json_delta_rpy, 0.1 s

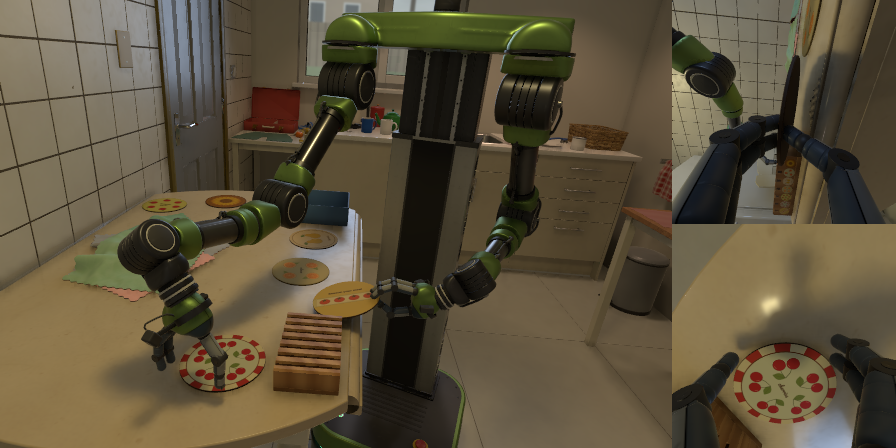R 692 -237 818, 0 -1 -100, 2 -100 1, 101, tips 0 -59 146, 12 58 146, -12 58 147. L 298 -21 821, 34 -94 0, 1 0 -100, 0, tips 0 6 143, 12 -9 146, -12 -9 146. Base. Camera 1146 203 1342, -86 -35 -36, -40 92 6

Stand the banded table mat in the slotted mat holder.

{"right": {"grip": 0.79}, "left": {"position": {"x": -0.3, "y": -0.2, "z": 0.2}}}
